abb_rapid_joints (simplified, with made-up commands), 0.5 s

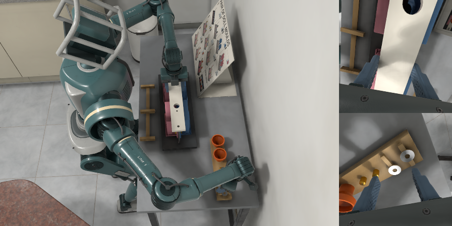R joints 76 69 -89 81 -80 90 -136, 413 -430 58, -26 17 -95, -54 -84 -1, 57. L joints 98 16 -92 113 -83 87 -4, 336 -2 174, 0 0 -100, 98 -18 0, 56. Torso joints 358. Base. Camera 149 -899 1378, 9 54 -84, 97 -24 -5
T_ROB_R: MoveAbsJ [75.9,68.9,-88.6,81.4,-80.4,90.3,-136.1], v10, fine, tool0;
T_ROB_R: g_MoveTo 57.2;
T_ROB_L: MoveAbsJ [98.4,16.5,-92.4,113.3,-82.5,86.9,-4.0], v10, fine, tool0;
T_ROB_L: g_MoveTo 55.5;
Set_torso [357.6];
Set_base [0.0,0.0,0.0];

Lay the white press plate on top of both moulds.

T_ROB_R: MoveAbsJ [74.7,68.3,-89.0,80.7,-80.6,88.8,-136.6], v30, fine, tool0;
T_ROB_R: g_MoveTo 27.9;
T_ROB_L: MoveAbsJ [97.9,16.4,-94.1,113.4,-83.7,85.4,-3.8], v30, fine, tool0;
T_ROB_L: g_MoveTo 45.5;
Set_torso [359.4];
Set_base [-0.2,0.2,0.0];
